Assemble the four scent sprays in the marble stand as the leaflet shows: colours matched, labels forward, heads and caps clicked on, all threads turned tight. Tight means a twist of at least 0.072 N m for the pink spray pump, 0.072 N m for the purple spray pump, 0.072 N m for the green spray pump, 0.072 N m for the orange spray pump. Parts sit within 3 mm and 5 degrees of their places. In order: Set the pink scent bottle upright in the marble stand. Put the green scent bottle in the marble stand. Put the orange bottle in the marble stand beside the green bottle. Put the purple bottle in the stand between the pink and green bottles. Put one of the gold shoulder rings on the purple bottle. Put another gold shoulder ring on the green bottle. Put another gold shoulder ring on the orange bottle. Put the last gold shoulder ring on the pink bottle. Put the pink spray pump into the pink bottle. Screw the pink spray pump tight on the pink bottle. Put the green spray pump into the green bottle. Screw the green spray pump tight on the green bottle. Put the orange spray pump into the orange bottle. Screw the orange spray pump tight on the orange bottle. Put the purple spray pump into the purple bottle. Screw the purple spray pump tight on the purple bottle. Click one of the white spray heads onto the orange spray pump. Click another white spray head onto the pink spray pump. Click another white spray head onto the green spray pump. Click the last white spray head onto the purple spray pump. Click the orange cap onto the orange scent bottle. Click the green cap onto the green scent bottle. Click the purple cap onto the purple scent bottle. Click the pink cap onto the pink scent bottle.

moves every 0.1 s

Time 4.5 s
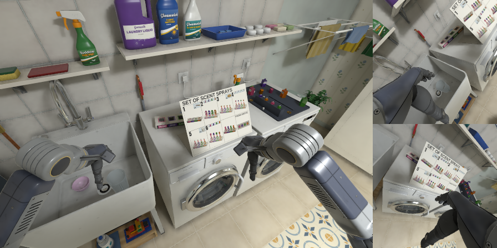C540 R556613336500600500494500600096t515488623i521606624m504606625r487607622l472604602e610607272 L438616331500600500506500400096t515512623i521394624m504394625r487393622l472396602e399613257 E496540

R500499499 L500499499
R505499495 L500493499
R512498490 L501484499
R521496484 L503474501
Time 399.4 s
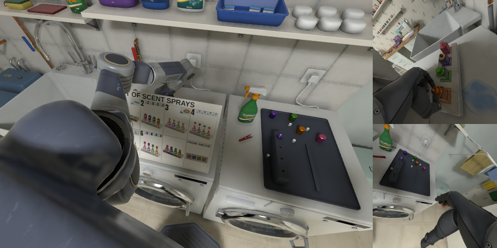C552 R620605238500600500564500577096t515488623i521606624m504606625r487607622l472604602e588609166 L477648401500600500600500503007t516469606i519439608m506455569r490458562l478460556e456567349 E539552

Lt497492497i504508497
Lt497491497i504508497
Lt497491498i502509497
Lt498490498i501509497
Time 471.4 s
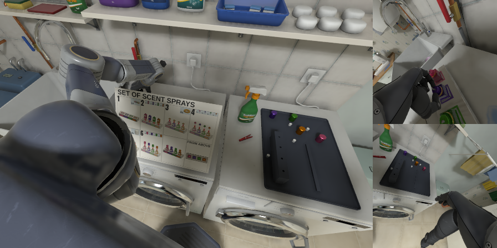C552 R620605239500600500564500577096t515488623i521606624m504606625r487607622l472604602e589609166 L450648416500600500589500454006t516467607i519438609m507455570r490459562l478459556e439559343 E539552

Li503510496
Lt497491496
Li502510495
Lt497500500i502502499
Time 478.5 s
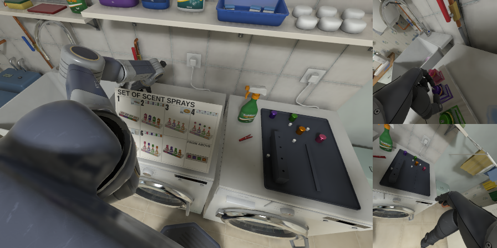C552 R620605239500600500564500577096t515488623i521606624m504606625r487607622l472604602e589609166 L450649416500600500589500454012t518471606i518434608m507455570r490459563l478459556e439559343 E539552

Lm500502504r500501503l500502503
Lt500501500i500499500
L500499499500495500500t500501500l501501502
L500499498500488500500r500500501
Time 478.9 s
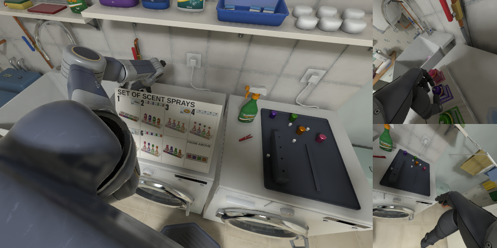C552 R620605239500600500564500577096t515488623i521606624m504606625r487607622l472604602e589609166 L450648416500600500591500459013t517472606i518433608m507457574r490460565l479461559e440560344 E539552

L501500498500485500500
L501500499500484500500
L501499499500489500500
hold
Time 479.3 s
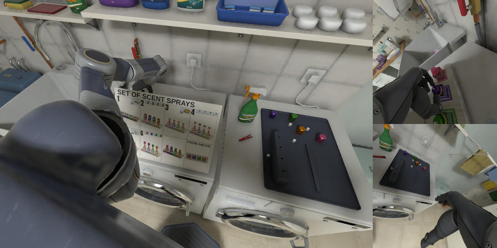C552 R620605238500600500564500577096t515488623i521606624m504606625r487607622l472604602e589609166 L450649416500600500597500476013t517473606i518433608m507457574r490460566l479461559e445563345 E539552

hold
hold
hold
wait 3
L501499499
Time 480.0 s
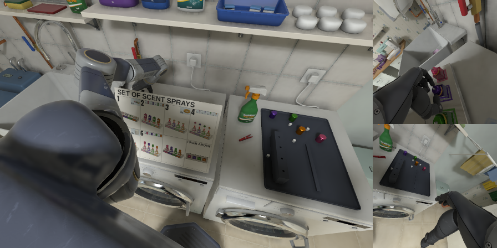C552 R620605239500600500564500577096t515488623i521606624m504606625r487607622l472604602e589609166 L450649416500600500597500476013t517473606i518433608m507457574r490460566l479461559e445563346 E539552

hold
hold
hold
L499500500
L499500502
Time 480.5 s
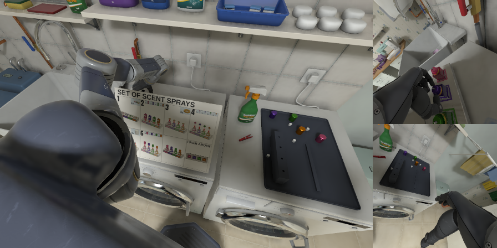C552 R620605239500600500564500577096t515488623i521606624m504606625r487607622l472604602e589609166 L450649416500600500597500476013t517473606i518433608m507457574r490460566l479461559e445563346 E539552

L499500501
hold
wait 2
Lt500495500i500505500
hold
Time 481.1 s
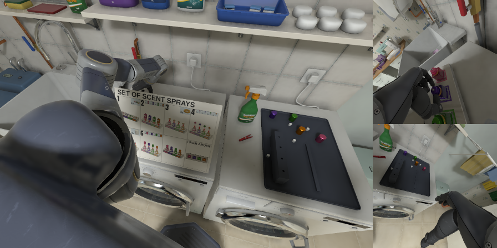C552 R620605238500600500564500577096t515488623i521606624m504606625r487607622l472604602e589609166 L450649416500600500597500476012t517472606i518434608m507457574r490460566l479461559e446564346 E539552

Li500505500
Lt501499499i501503498
Li501504497m500500499r500500499l500500499
Lt500497498i501505497m500500498r500500498
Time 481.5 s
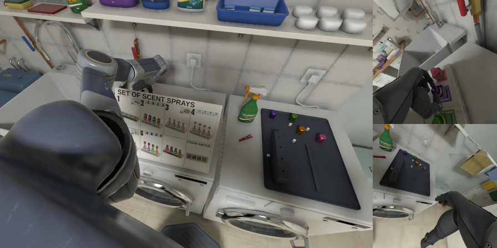C552 R620605239500600500564500577096t515488623i521606624m504606625r487607622l472604602e589609166 L450649416500600500597500476008t518470606i518438607m507457573r490460566l479461559e446564346 E539552

Lm500500497r500500497l500500498
Lt500495498i501504499l500499498
L500499499501503500500i501505499m500500498r500499498
L500499499501510500500t501494498i501506498
L499499499500514500500i501507498m500500498r499499498l500500499e489492496
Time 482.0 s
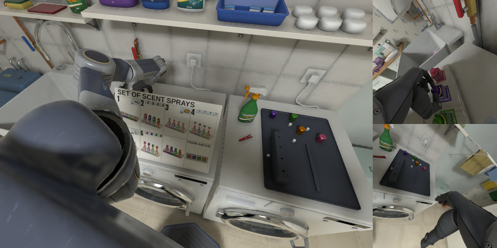C552 R620605238500600500564500577096t515488623i521606624m504606625r487607622l472604602e589609166 L450649417500600501595500470006t518468606i518438607m507457570r490459563l479460556e444563345 E539552

L500499499500516500500t500493497i501508497
L500499499500516500500t500492497i501509497l500500499
L500499499500516500500
L500499499500516500500t499491496i502510495m500500499r500500499l501500499
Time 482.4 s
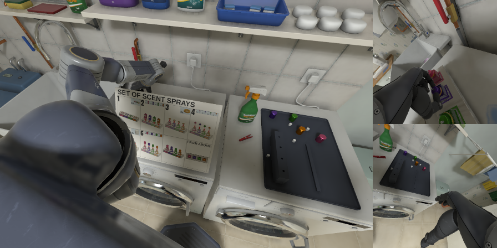C552 R620605239500600500564500577096t515488623i521606624m504606625r487607622l472604602e589609166 L450649417499600500585501448006t519468606i518438608m507457569r490459561l478460555e438559343 E539552

L500500499500515499500e491493495
L500500500500515499500t499489495i502511494m500499499
L501500500500516500500
L501500499500512500500t499488495i502512494m500500499r500499499l500499499e488503493
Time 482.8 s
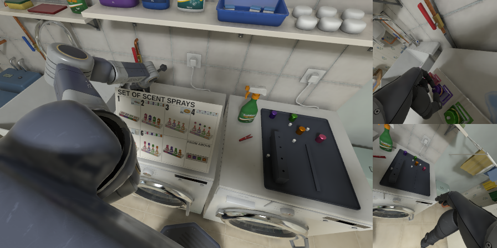C552 R620605239500600500564500577096t515488623i521606624m504606625r487607622l472604602e589609167 L450649417500600500571500430006t519468606i518439608m507456568r490459560l479460555e434557340 E539552

L500500499500506500500
Lt500488494i503514493m500500499r500499498
hold
Lt500487493i503515492m500500499l500500499
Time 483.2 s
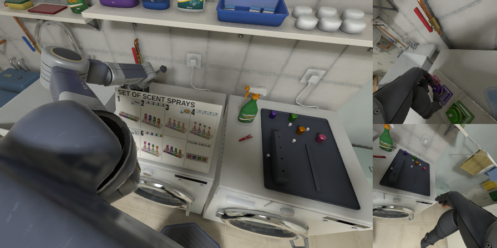C552 R620605239500600500564500577096t515488623i521606624m504606625r487607622l472604602e589609167 L450649417500600500567500426005t520468606i519439608m507456567r490458559l478459554e432558339 E539552

hold
Lt499485492i502516491m500500499r500500499
hold
Lt499484492i502517490m500499499l501500499
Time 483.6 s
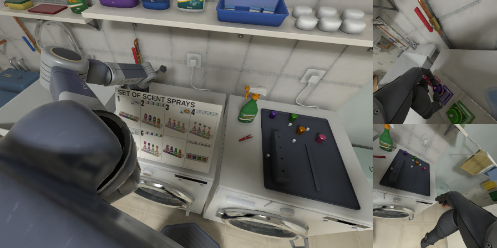C552 R620605239500600500564500577096t515488623i521606624m504606625r487607622l472604602e589609167 L450649417500600500567500426006t520468606i524439609m507456566r490458558l478459553e432558339 E539552

hold
Lt500483490i499518488m500500498r500499499
Lt501491496i500510495m500500499
Lt502500500i503501500m500500501r500500501l500500501
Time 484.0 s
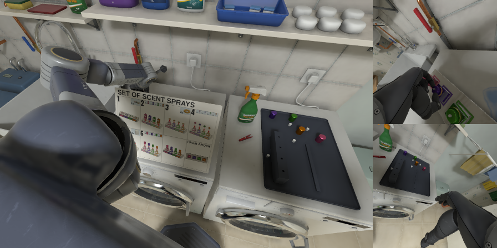C552 R620605239500600500564500577096t515488623i521606624m504606625r487607622l472604602e589609167 L450649417500600500567500426006t517467606i519439609m507455564r490457557l479459552e431558339 E539552

Lt503502500i504499500r500501501
Lt502503500i503497500
Lt501505502i502496500
Lt500506501i500493500m500501502r500500502l500501501
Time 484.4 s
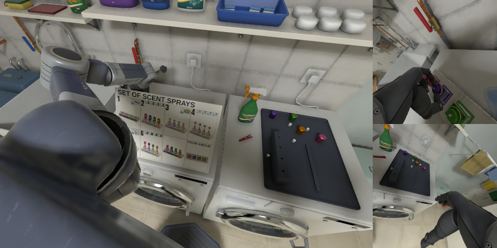C552 R620605239500600500564500577096t515488623i521606624m504606625r487607622l472604602e589609167 L450649417500600500567500426011t519472607i523435608m507455566r490458558l478459553e432558339 E539552

Lt499504500i497494500m500501505r500501504l500500502
Lt498501499i496495500m500500506r500501504l500500503
Li496500499m500500506r500501505l500500503
Lt499500500r500501503
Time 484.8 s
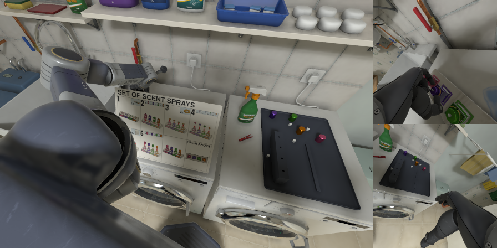C552 R620605239500600500564500577096t515488623i521606624m504606625r487607622l472604602e589609166 L450649417500600500567500426016t517474607i518430608m507456573r490460564l478460557e432558339 E539552

Lr500500502l500500502
Li499501500r500500502
Ll500500501
Ll501501502
L500499499
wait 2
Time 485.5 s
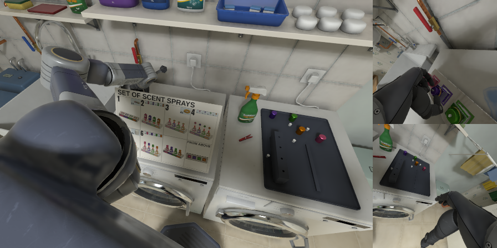C552 R620605239500600500564500577096t515488623i521606624m504606625r487607622l472604602e589609166 L450649417500600500567500426016t517474607i517432608m507456574r490460566l479461560e432558339 E539552

L500499499500493500500
L500499499500487500500
L501499499500485500500
L500499498500484500500
